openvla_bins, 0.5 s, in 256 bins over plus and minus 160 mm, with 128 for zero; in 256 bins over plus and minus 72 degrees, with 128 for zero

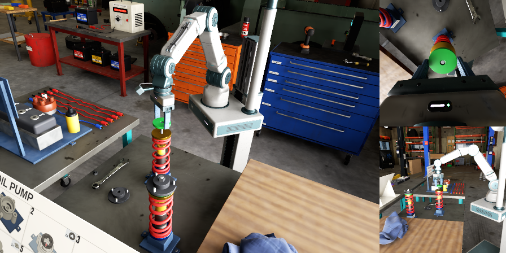R -110 -21 1063, -7 85 52, -52 -48 71, 71. Base. Camera 868, 7 -85 -52

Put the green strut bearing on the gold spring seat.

127 149 141 128 128 128 150 128 128 128
